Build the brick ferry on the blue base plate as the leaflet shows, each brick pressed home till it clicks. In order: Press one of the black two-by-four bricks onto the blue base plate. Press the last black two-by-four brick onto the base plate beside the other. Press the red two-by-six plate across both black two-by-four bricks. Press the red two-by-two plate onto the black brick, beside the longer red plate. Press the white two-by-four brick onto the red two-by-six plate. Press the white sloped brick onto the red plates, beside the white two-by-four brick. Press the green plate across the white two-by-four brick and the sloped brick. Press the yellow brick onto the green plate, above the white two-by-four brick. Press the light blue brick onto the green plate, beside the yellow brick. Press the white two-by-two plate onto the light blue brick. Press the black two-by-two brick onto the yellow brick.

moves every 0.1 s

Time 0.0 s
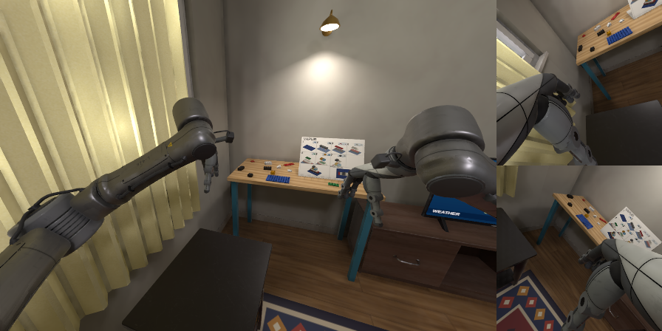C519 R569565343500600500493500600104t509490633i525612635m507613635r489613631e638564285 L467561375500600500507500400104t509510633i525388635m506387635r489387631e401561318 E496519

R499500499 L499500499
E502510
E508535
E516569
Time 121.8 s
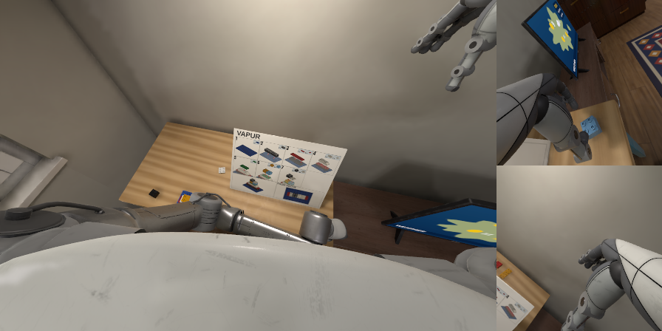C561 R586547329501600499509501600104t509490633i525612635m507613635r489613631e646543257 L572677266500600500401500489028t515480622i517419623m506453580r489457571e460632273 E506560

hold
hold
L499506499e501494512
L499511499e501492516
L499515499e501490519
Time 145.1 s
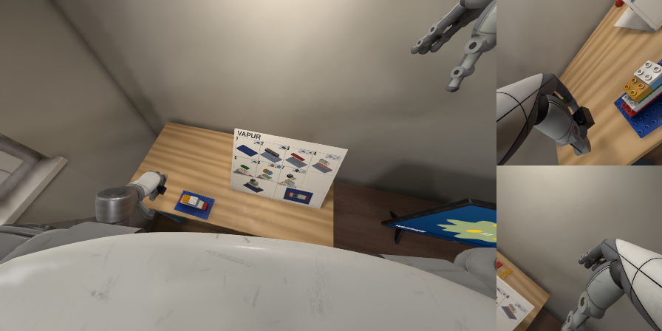C561 R586547329501600499509501600104t509490633i525612635m507613635r489613631e647543257 L406661306476597508470501405014t516471622i518429623m507452569r489455561e344571232 E506560

L547499486t503471489m500499499
L545502487500499500500t502471489
L538504489t502471489e523549520
L530506491t502471489
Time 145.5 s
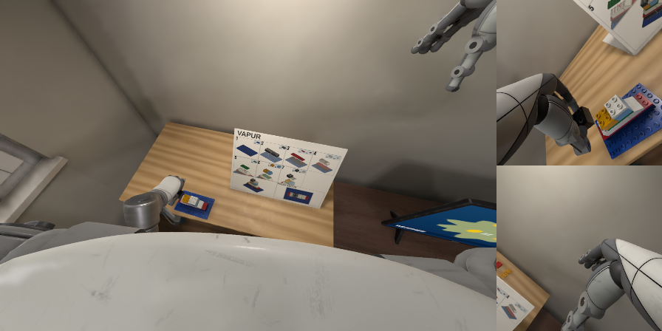C561 R586547329501600499509501600104t509490633i525612635m507613635r489613631e647543257 L427661301475597508472501404014t516471622i518429623m507451568r489454560e352592233 E506560

L518508494t502471489
L507509496t502471489
L501507498t502471489
Lt502471489
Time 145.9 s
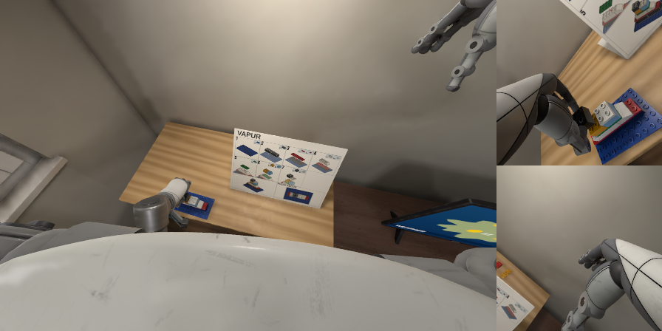C561 R586547329501600499509501600104t509490633i525612635m507613635r489613631e647543257 L431663300475597508472501404014t516471622i518429623m507451568r489454560e356598234 E506560

L499502498t502471488
Lt502471488
Lt502471488
L498504498499500500500t502471489
L497507498499499500500t502471489
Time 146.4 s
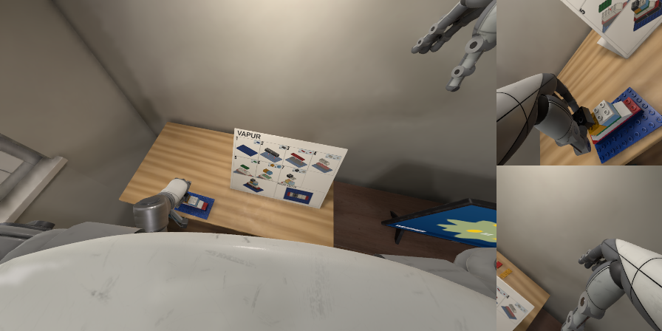C561 R586547329501600499509501600104t509490633i525612635m507613635r489613631e647543257 L430664300475597507473500404014t516471622i518429623m507451568r489454560e355598234 E506560

L497510499t502471489
L499511498t502471488
L500508498t502471488
L501505498t502471488
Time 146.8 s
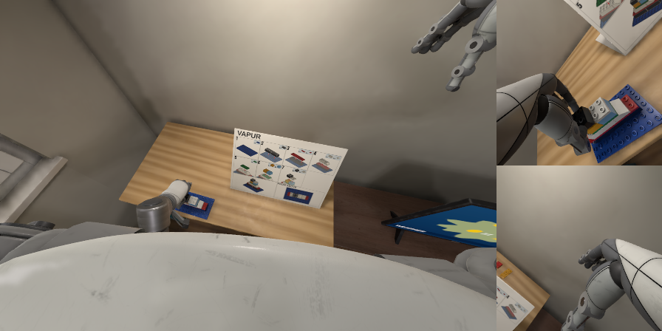C561 R586547329501600499509501600104t509490633i525612635m507613635r489613631e647543257 L430667300475597506473500404014t516471622i518429623m507451568r489454560e356600233 E506560

L501504498t502471488
L500504498t502471488
Lt502471488
Lt502471488
Lt502471488
Lt502471488
Lt502471488
L499506498t502471488
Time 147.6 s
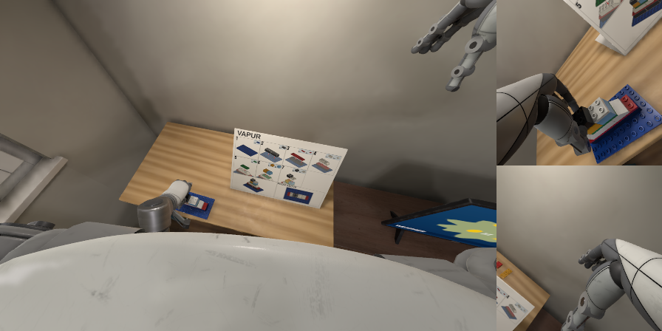C561 R586547329501600499509501600104t509490633i525612635m507613635r489613631e647543257 L430668300475597507473500404014t516471622i518429623m507451568r489454560e357600233 E506560

L499509498t502471488
L498511498t502471489
L498513498t503471489
L498514498t503471490
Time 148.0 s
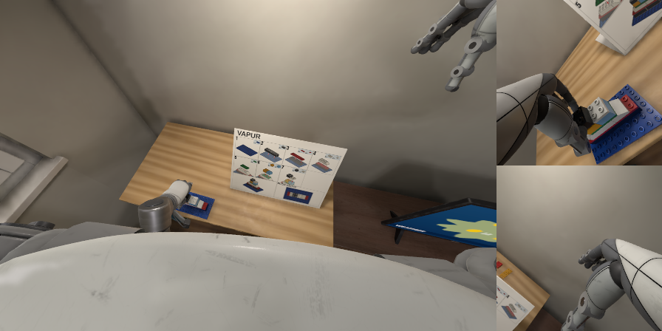C561 R586547330501600499509501600104t509490633i525612635m507613635r489613631e647543258 L430669301475597507473500404015t516472621i518430622m507451568r489454560e357601233 E506560

L498514498t503471490i505526487
Lt503470490
L498511498499500500500t502477493i504520491
L498508497t501492499i501507498
L499505497t500501500i499500500
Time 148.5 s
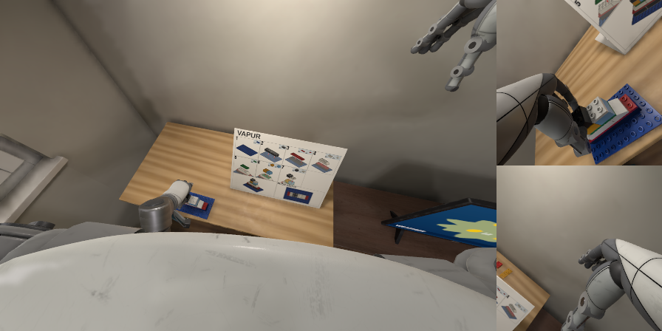C561 R586547330501600499509501600104t509490633i525612635m507613635r489613631e647543258 L430669301476597507474500404015t516472621i519430622m507451568r489454560e357601233 E506560

L499503497i499500500
L499501497t500501500i499499500
L499500497t500501500
L499500498t500503500i500497500
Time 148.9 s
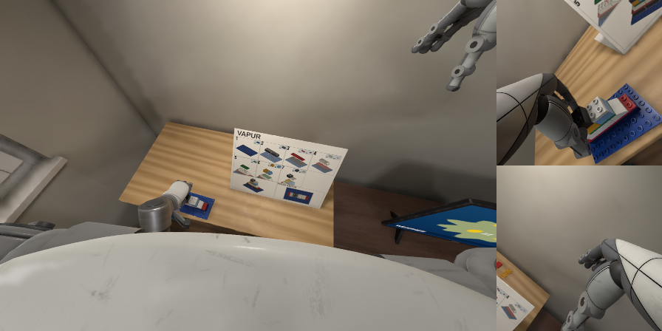C561 R586547329501600499509501600104t509490633i525612635m507613635r489613631e647543257 L430669300475597506473499404018t516474621i518428622m507451568r489454560e357601232 E506560

Lt499507500i499492500m500501504r500501503
Lt499507501i499491501m500501506r500502506
L500501499t499503501i499494501m500500506r500503507
Lm500500507r500502507
